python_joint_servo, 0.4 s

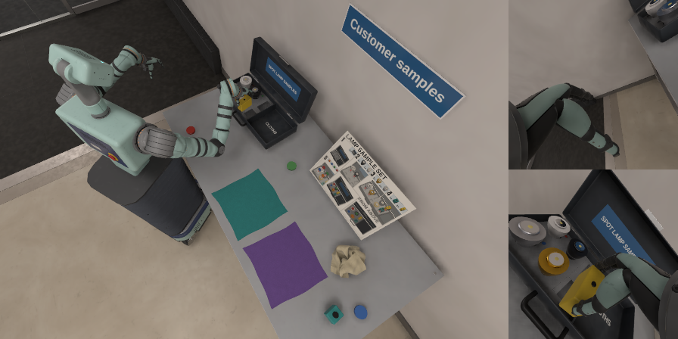R joints 35 21 2 101 48 -119 66, 556 -293 154, 1 3 -100, 95 -31 1, 72, tips 12 1 105, 17 88 105, 3 84 106. L joints 33 41 -15 121 73 -121 80, 481 235 180, 0 1 -100, -100 0 0, 81, tips 13 11 103, 18 -89 104, 3 -89 105. Torso joints 294. Base. Camera -216 -811 1207, 37 23 -90, 49 -87 -2
right.servo_j([0.609, 0.367, 0.033, 1.767, 0.833, -2.070, 1.151])
right.gripper.move(0.072)
right.move_thumb(0.012, 0.001, 0.105)
right.move_index(0.017, 0.088, 0.105)
right.move_middle(0.003, 0.084, 0.106)
left.servo_j([0.569, 0.719, -0.262, 2.110, 1.282, -2.107, 1.391])
left.gripper.move(0.081)
left.move_thumb(0.013, 0.011, 0.103)
left.move_index(0.018, -0.089, 0.104)
left.move_middle(0.003, -0.089, 0.105)
torso.move(0.294)
base.move(0.000, 0.000, 0.000)

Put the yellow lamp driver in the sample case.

right.servo_j([0.729, 0.438, 0.021, 1.467, 0.703, -1.815, 1.106])
right.gripper.move(0.057)
right.move_thumb(0.013, 0.023, 0.104)
right.move_index(0.016, 0.077, 0.108)
right.move_middle(0.004, 0.074, 0.106)
left.move_thumb(0.013, 0.010, 0.104)
left.move_index(0.018, -0.088, 0.104)
